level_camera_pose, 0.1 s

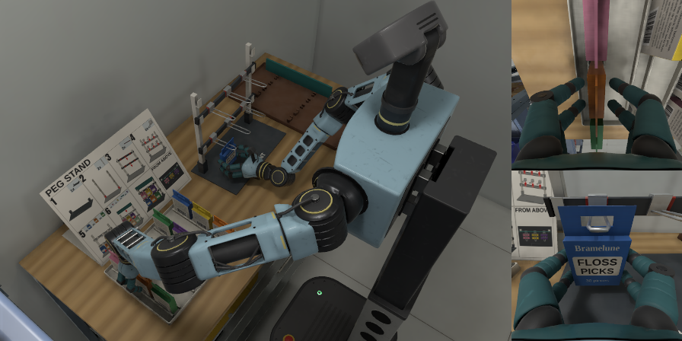R -92 1163 1005, -83 19 53, 54 0 84, 65, tips 19 -40 131, 19 41 131, -19 41 131, -19 -40 131. L -324 1159 551, 0 100 0, 59 0 80, 33, tips 19 25 131, 19 -24 131, -19 -25 131, -19 25 131. Base. Camera 2015, 0 77 63, 100 0 0
R477791501417519553554500584065t500500500i500500500m500500500r500500500 L419790388500600500559500580033t500500500i500500500m500500500r500500500 B500500500

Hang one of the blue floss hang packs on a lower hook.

R471791505417520553554500584050t500507499i499490500m499490500r499509500 Lt500501500i500499500
